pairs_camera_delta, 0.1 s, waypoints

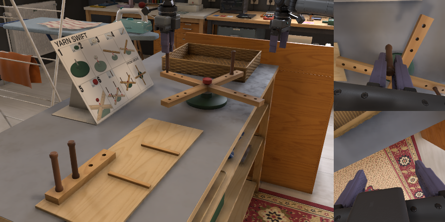R 491 -283 1471, 0 91 42, 65 -32 69, 94. L 2 -230 1231, 0 91 42, 58 -34 74, 16. Base. Camera 503, 0 -91 -42

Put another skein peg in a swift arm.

R: position x=+0 y=+0 z=+0 rotation rx=+0.0 ry=+0.0 rz=+0.0 | L: position x=+21 y=-26 z=+46 rotation rx=+0.2 ry=-0.1 rz=+0.1 grip=-16 | base forward=+0 left=+0 turn_left=+0.0
